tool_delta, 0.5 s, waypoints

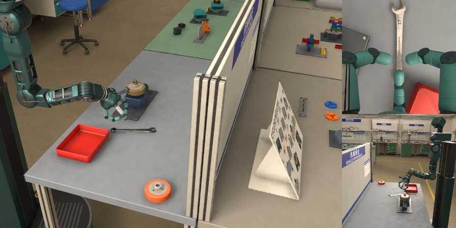R -199 984 1442, 49 87 3, -40 26 -88, 27, tips 0 -22 136, 18 11 136, -20 11 136. Base. Camera 1059, 1 55 83, 100 -2 0

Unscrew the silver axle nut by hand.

R510494478518531500501t500500500i501501500m500500500
